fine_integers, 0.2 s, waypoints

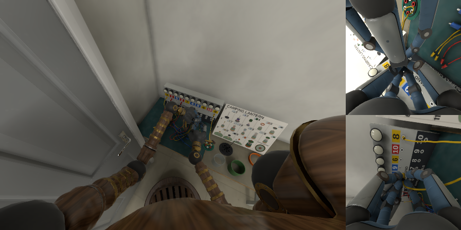R 525 -302 172, 89 -42 -16, 16 63 -76, 11, tips 0 -16 179, 23 0 179, 0 15 180, -13 0 177. L 560 -302 184, -3 -75 -66, -41 61 -67, 0, tips 0 10 182, 8 -2 183, -2 -9 183, -9 1 183. Base. Head -10 54. Camera 105 -15 946, 57 -11 -81, -18 -98 0
52543,-30153,17227,-4028,17922,-9527,1066,0,-1552,17922,2310,-22,17858,8,1474,17955,-1342,-18,17736,56034,-30238,18379,5541,-26402,11752,0,0,977,18162,833,-194,18303,-167,-928,18345,-897,87,18334,0,0,0,-1827,9484

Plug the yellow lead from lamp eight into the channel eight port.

52627,-30187,17209,-4021,17931,-9535,564,0,-1608,17817,2362,-30,17864,8,873,17889,-1780,-39,17911,55917,-30247,18396,5538,-26386,11738,0,0,-2879,15172,-4779,46,13720,-38,4770,13719,4773,14,13680,12,-8,0,-1824,9468
